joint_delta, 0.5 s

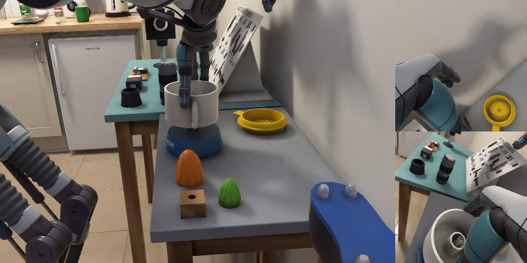R joints -37 130 52 123 -57 35 141, 538 -86 143, -9 1 -100, 5 100 1, 119, tips 21 -17 151, 30 126 154, 6 122 155. L joints 117 46 -73 128 62 -96 76, 638 88 311, 0 0 -100, -100 0 0, 119, tips 22 14 152, 30 -130 154, 6 -130 154. Torso joints 424. Camera 678 -904 399, -14 91 -40, 99 14 -4

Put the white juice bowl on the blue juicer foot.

R501508492500486491502486t500516504i499495501m501487500
